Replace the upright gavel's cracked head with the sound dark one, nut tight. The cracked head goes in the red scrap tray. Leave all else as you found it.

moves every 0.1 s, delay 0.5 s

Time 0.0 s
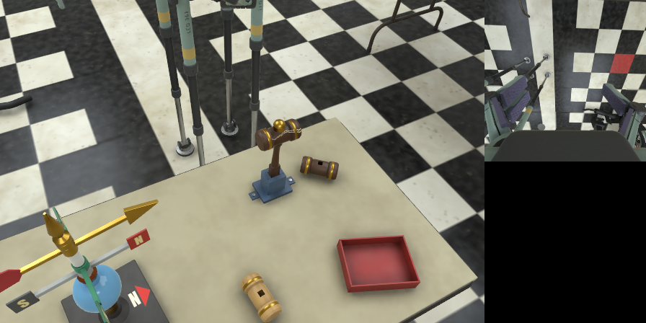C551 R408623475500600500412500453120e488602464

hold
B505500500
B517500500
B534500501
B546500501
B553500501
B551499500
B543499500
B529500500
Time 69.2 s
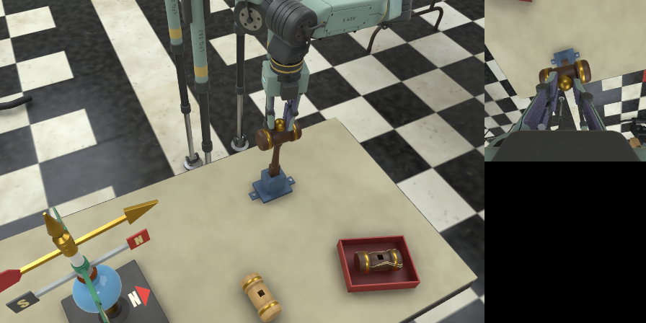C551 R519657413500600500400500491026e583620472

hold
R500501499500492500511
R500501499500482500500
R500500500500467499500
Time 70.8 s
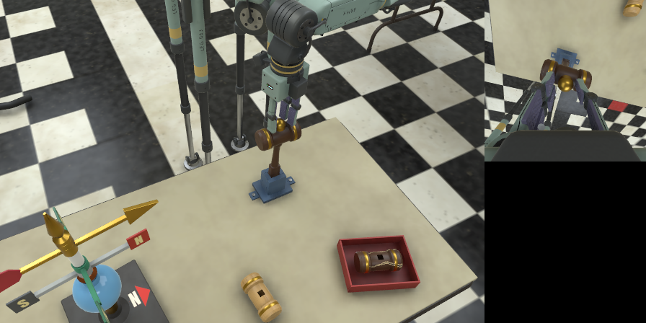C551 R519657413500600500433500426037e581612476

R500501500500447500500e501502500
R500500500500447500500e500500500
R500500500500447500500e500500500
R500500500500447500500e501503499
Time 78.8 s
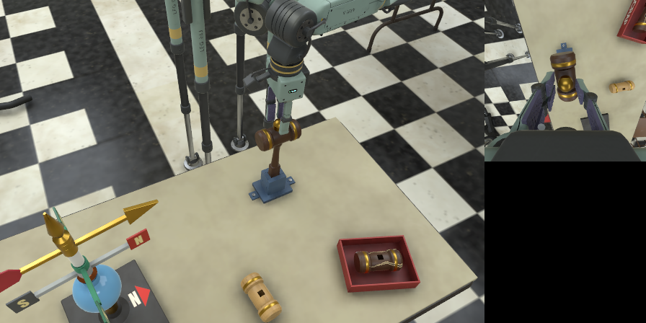C551 R519657413500600500541500409037e581612477

R500500500500447500500e500501499
R500500500500447500500e500500500
R500500500500447500500e500501499
R500500500500447499500e500502498
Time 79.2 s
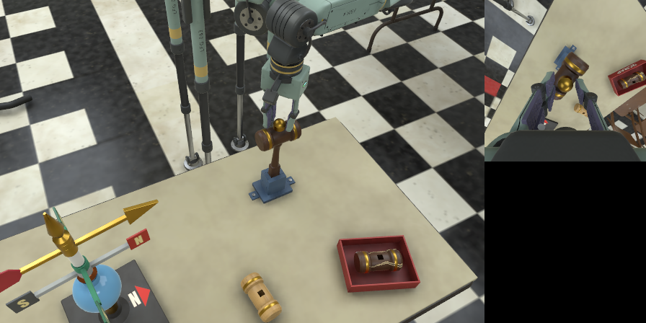C551 R519657413500600500593500465037e581612477

R500500500500447500500e500500500
R500500500500447500500e501502499
R500500500500450500463e499497501
R500500500500458500500
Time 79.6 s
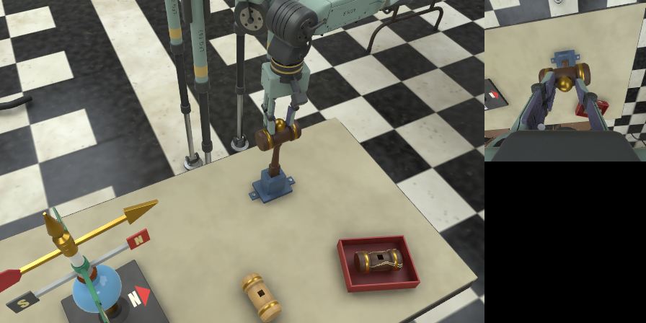C551 R519657413500600500591500541037e581611477

R500500500500469500500e498494503
R500499500500484500500
R500500500500494500500
R500500500500499500500
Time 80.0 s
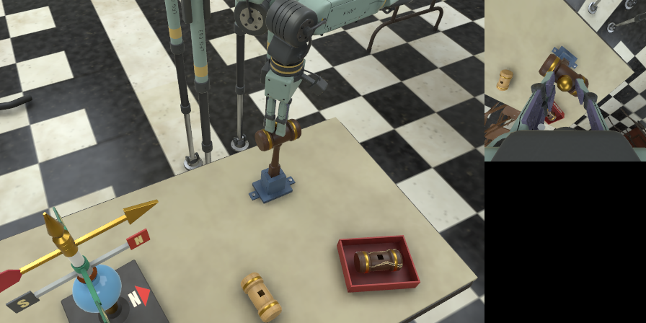C551 R519657413500600500535500594037e581612477

hold
hold
hold
hold
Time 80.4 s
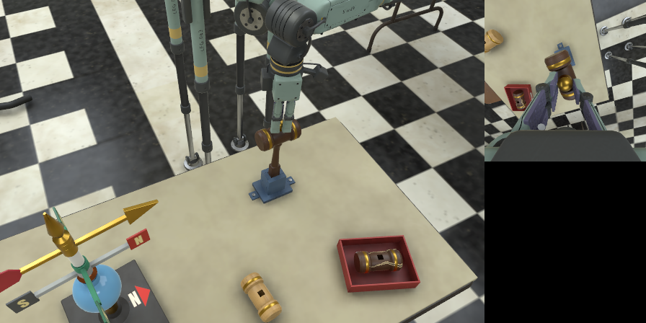C551 R519657413500600500489500599026e580610478

hold
R500501500
hold
hold
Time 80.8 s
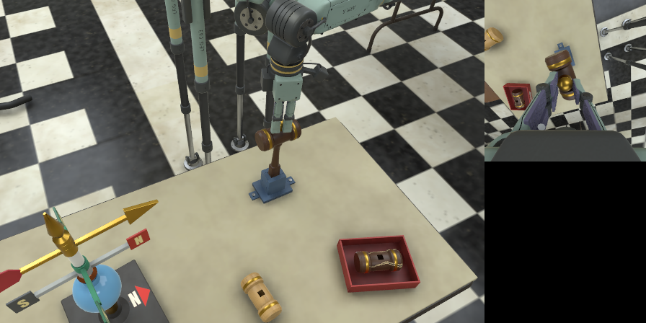C551 R519657413500600500488500599025e580610478

R500501500500512500500
R500501500500525500500e504515493
R500501500500538500500
R500501500500547500500
R500501500500551500500
R500501500500552500500e502512494
R500501500500553500500e501507496
R500501500500553500500e500500500
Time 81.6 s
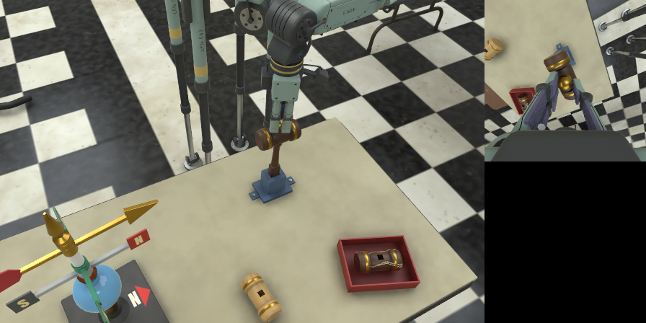C551 R519657413500600500506500600025e581612476

R500501500500553500500e499499500
R500501500500552500500e499497501
R500501500501551500500e500501499
R500501500501552500500e500500500
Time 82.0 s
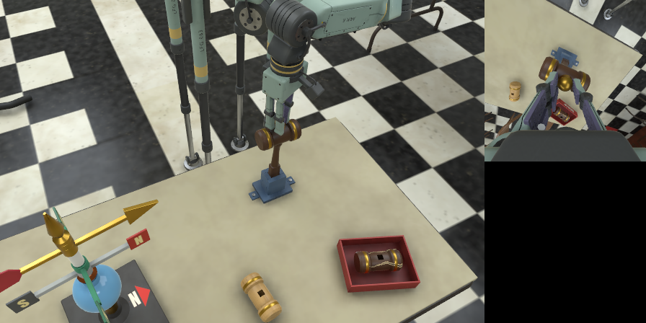C551 R519657413500600500571500571025e582620473

R500501500500552500500e500502499
R500500500500552500500e500500500
R500500500500552500500e500502499
R500500500500552500500e500500500
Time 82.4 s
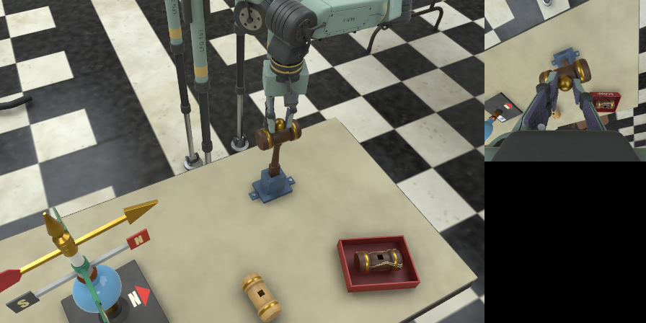C551 R519657413500600500600500500025e582620473

R500500500500552500500e500497502
R500500500500552500500e500499500
R500500500500553500500e500500500
R500500500500554500500e500502499
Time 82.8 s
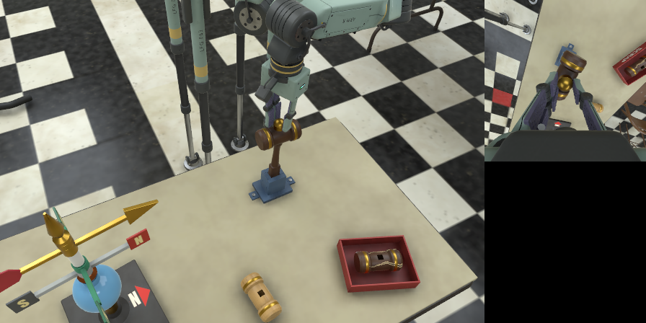C551 R519657413500600500572500431025e582620472

R500500500500552500500e500500500
R500500500500553500500e500501499
R500500500501552500500e500501499
R500500500501552500500e500501499
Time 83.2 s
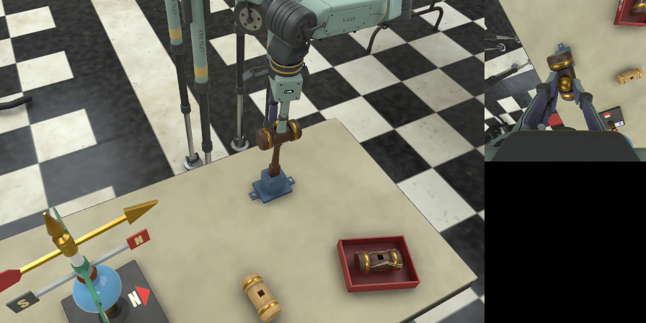C551 R519657413500600500504500400025e582620473

R500500500500551500500e499495502
R500500500500552500500e500501499
R500500500500552500500e500503498
R500500500500551500500e500503498
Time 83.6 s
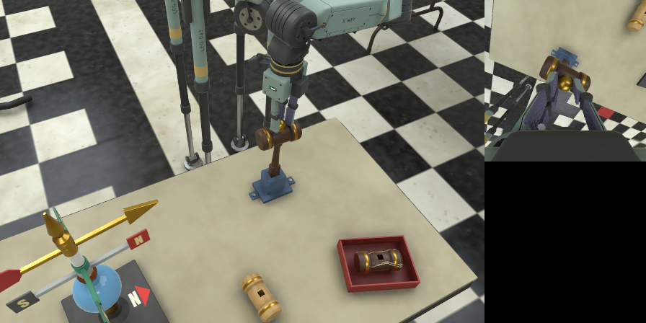C551 R519657413500600500432500427025e583620473

R500500500500541500500
R500500500500530500500
R500500500500517500500
hold
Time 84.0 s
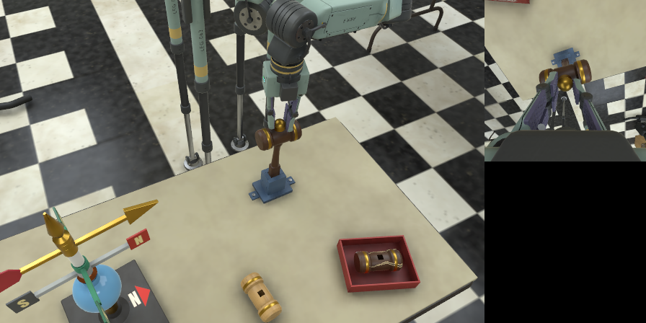C551 R519657413500600500400500495025e583620472

hold
R500500500500492500511
R500501500500482500500
R500501500500467500500e499484509
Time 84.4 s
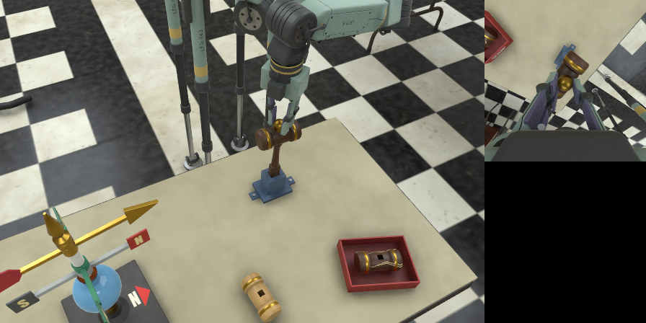C551 R519657413500600500415500553025e583623471

R500501500500454500500
R500500500500448500500
R500499500500448500500
R500500500500448500500e498489507
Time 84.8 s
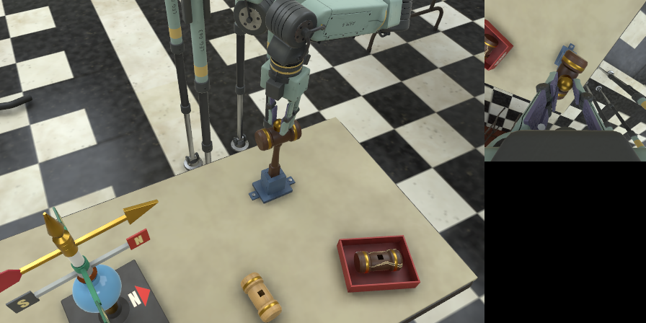C551 R519657413500600500416500555025e583623471

R500500500500447500500e499492505
R500500500499447500500e501499502
R500500500499446500500e501499502
R500500500500448501500e501502500
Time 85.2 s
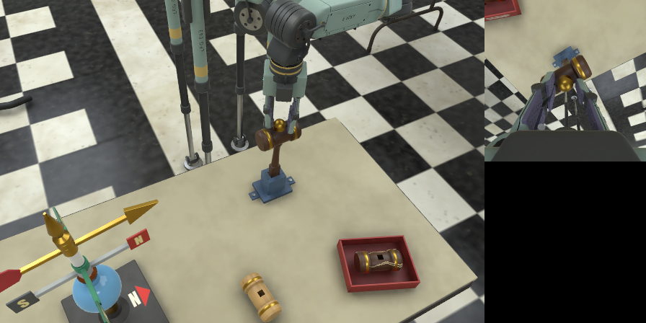C551 R519657413500600500400500497037e582615475

R500500500500447500500e501503499
R500500500500447500500e500500500
R500500500500447500500e501503499
R500500500500447500500e499497502
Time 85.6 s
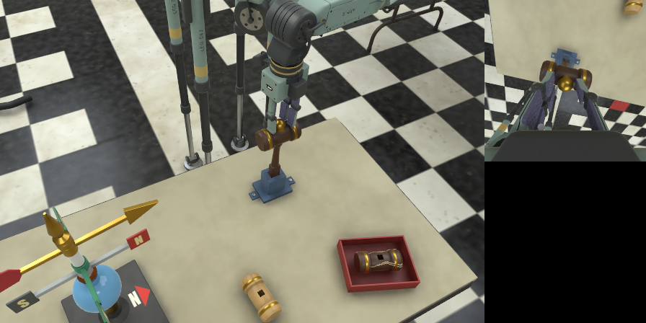C551 R519657413500600500432500427037e581611477

R500501500500446500500e500499501
R500500500500448500500e500499501
R500500500500448500500e501501500
R500500500500446500500e501502499
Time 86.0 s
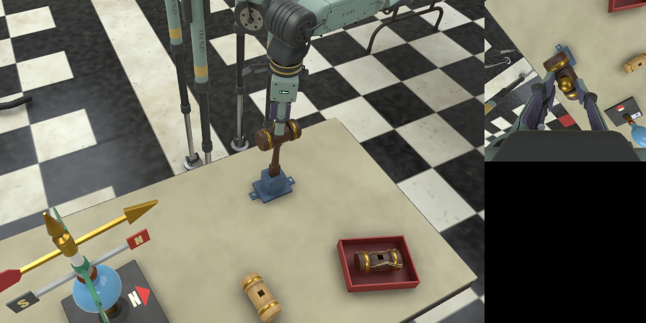C551 R519657413500600500503500400037e581612477

R500499500500448500500e500500500
R500500500500447500500e501502500
R500500500500447500500e500501500
R500500500500447500500e500501499
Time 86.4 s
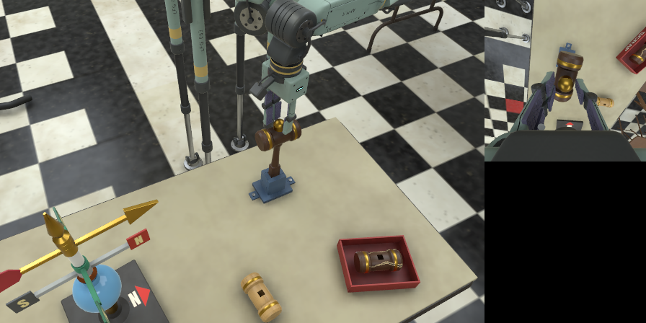C551 R519657413500600500572500431037e581611477

R500500500500448500500e499497501
R500500500500448500500e500498501
R500500500500446500500e500501499
R500500500500447500500e500500500
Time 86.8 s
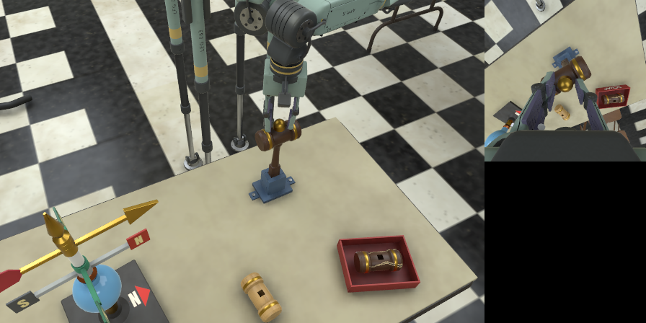C551 R519657413500600500600500503037e581612477

R500500500500448500463e501503499
R500500500500459500500e500501499
R500500500500470500500
R500500500500484500500
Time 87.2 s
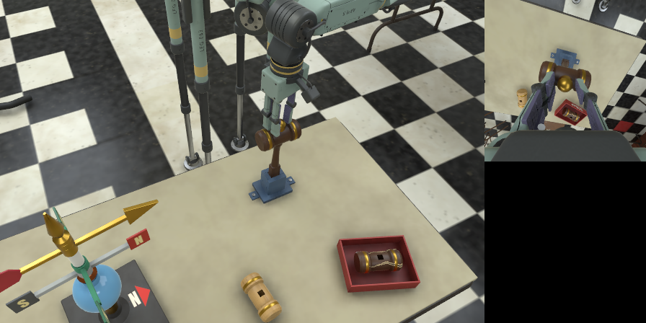C551 R519657413500600500569500573037e581611477

hold
R500500500500499500500
hold
hold
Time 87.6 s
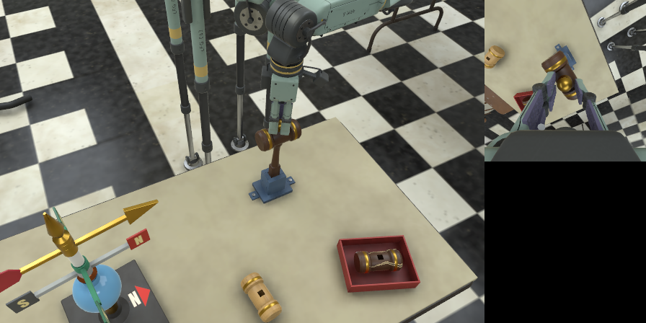C551 R519657413500600500504500600031e581612477

hold
R500500500500512500500
R500500500500526500500
R500500500500539500500e504519490
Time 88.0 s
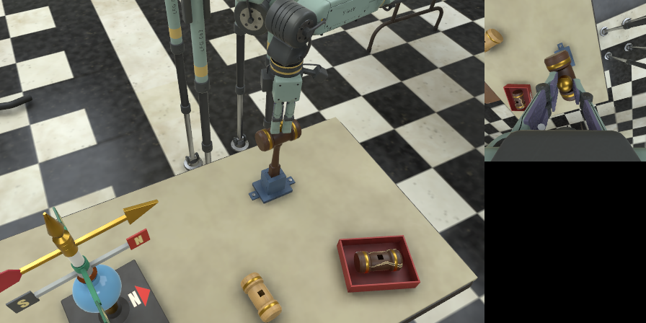C551 R519657413500600500489500599026e581610477

R500500500500547500500
R500500500500551500500
R500500500500552500500e502511495
R500500500500553500500e501507497
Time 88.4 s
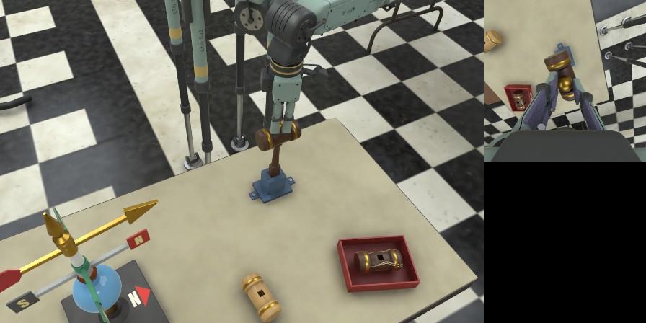C551 R519657413500600500495500600026e581611477

R500500500500552500500e500499501
R500500500500552500500
R500500500500552500500e500499501
R500500500500553500500e500498501
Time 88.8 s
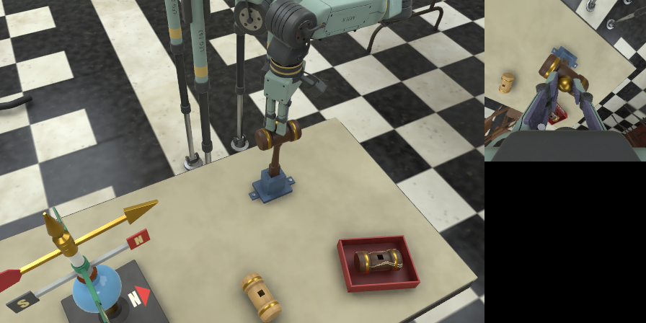C551 R519657413500600500556500583026e582619473

R500500501500553500500e500496502
R500500500500552500500e500500500
R500500500501552500500e499499500
R500500500501553500500e499501498
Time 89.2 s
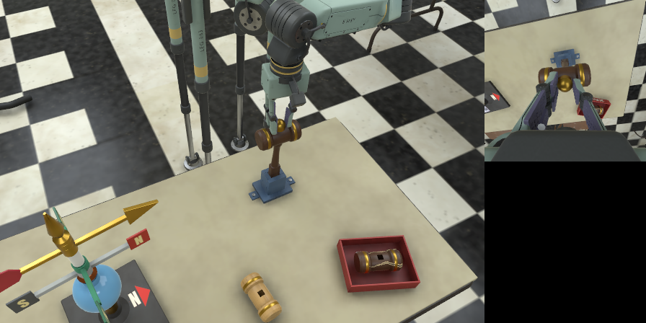C551 R519657413500600500598500520026e583621472

R500500501500553500500e500499500
R500499501500553500500e500502498
R500499500501551500500e499500499
R499500500501553500500e498496500
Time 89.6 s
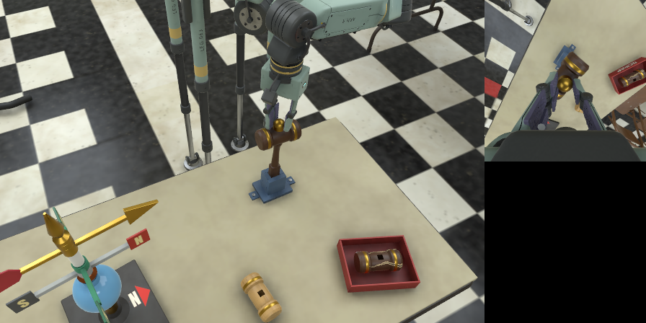C551 R519657413500600499584500445026e583620473

R500500500501553500500e499498500
R500499501500553500500e500499500
R500499500501553500500e500502498
R500499500501552500500e499499499
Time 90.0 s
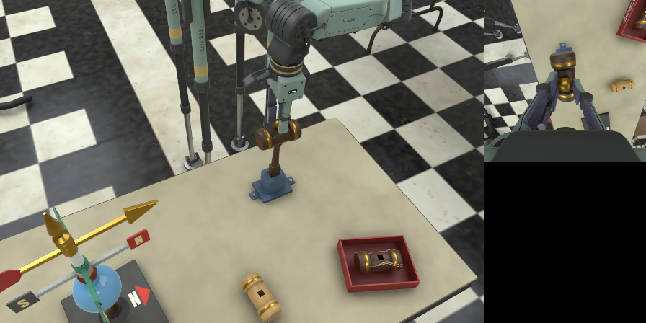C551 R519657413500600499521499402026e583620473

R500499500500552499500e499501498
R500499501500553499500e500499500
R500499501500553499500e500501499
R500499500500551500500e499499500
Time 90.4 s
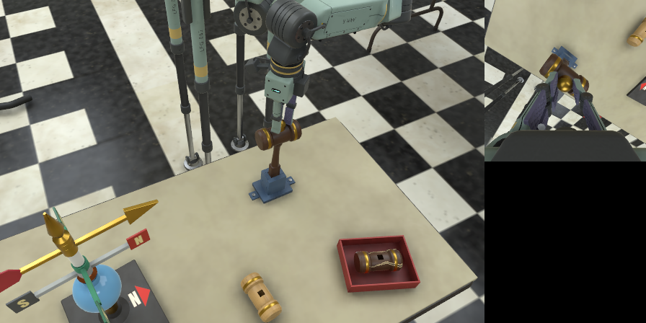C551 R519657413500600499446499416026e583620473

R500499500500551500500e499499499
R500499500500542499500
R500499500500531499500
R500500500500517500500
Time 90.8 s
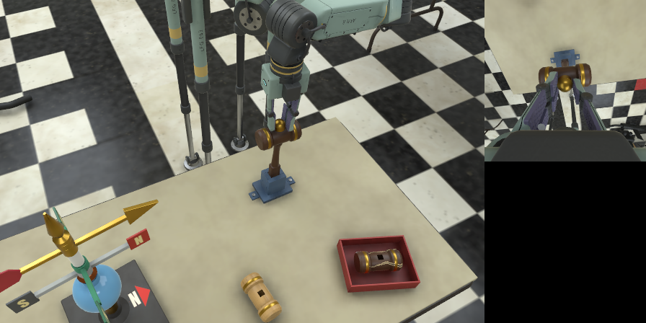C551 R519657413500600500402500478026e583620472

hold
hold
R500498500500492500511
R500497500500482500500
